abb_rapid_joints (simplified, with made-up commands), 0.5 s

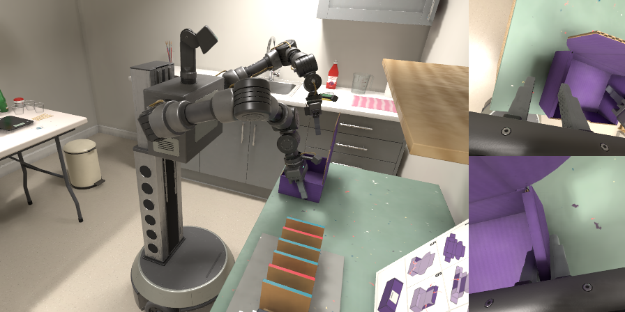R joints 115 12 -122 106 -60 -7 3, 580 -114 884, 40 -1 -92, -2 -100 1, 9. L joints 125 36 -111 108 -58 14 -6, 568 182 1015, 31 -29 -91, 7 -94 32, 33. Torso joints 625. Base. Camera 651 -1079 1491, -30 84 -45, 93 36 5
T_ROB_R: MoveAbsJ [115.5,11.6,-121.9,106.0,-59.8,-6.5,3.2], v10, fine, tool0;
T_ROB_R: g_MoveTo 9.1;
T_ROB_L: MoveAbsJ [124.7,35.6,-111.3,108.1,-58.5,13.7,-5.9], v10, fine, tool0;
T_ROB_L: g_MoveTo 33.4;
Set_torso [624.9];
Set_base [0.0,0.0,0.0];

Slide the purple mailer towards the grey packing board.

T_ROB_R: MoveAbsJ [115.2,24.3,-123.7,106.5,-58.8,-7.7,-8.8], v200, fine, tool0;
T_ROB_R: g_MoveTo 0.0;
T_ROB_L: MoveAbsJ [116.5,27.9,-105.1,86.3,-57.9,31.5,13.2], v200, fine, tool0;
T_ROB_L: g_MoveTo 33.9;
Set_base [-0.1,0.0,0.0];
